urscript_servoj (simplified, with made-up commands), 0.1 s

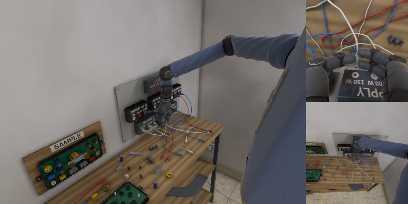R joints 89 49 -107 103 -69 -11 53, 764 -319 107, 12 -1 -99, 0 100 -1, 3, tips 0 -14 159, 15 10 160, -15 13 161. Torso joints 836. Base. Camera 113 538 750, 60 -70 -40, -77 -63 -6
servoj([1.5449, 0.8478, -1.8711, 1.7907, -1.1977, -0.1882, 0.9195])
rq_move(250)
set_thumb([0.000, -0.014, 0.159])
set_index([0.015, 0.010, 0.160])
set_middle([-0.015, 0.013, 0.161])
set_torso([0.836])
set_base([0.000, 0.000, 0.0000])

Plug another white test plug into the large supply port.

servoj([1.5317, 0.8242, -1.8637, 1.7381, -1.1883, -0.1875, 0.9184])
rq_move(255)
set_thumb([0.000, -0.001, 0.151])
set_index([0.015, 0.001, 0.155])
set_middle([-0.015, 0.001, 0.155])
set_base([0.000, 0.000, -0.0001])
